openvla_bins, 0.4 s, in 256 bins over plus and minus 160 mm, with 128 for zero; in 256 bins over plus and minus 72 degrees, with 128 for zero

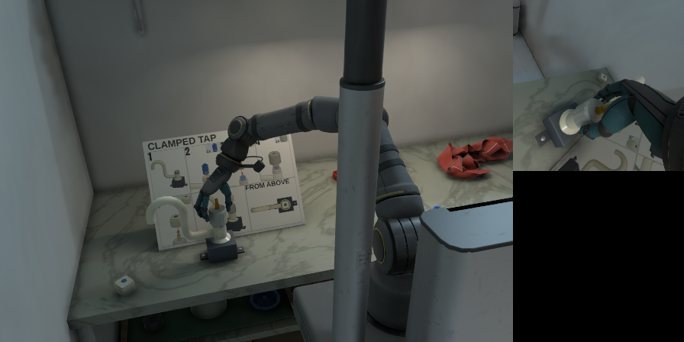R -101 104 1136, 6 88 47, -84 30 -46, 50, tips 13 7 105, 21 71 106, 5 70 105. Base. Camera 742, -6 -89 -46

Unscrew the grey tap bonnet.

129 128 128 133 196 163 162 128 129 128 127 127 128 128 128 128 128 128 128
